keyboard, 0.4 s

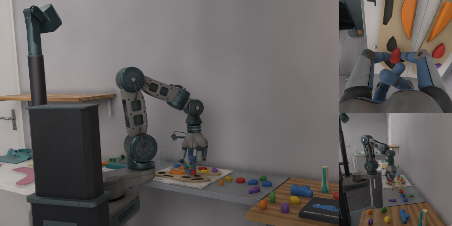R 92 415 1570, 1 100 0, 96 -1 29, 0, tips 0 -31 158, 31 0 158, 0 -23 98, 16 0 129. Base. Camera 464, -1 11 99, 100 5 0

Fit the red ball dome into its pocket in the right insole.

> a18 w3 q6
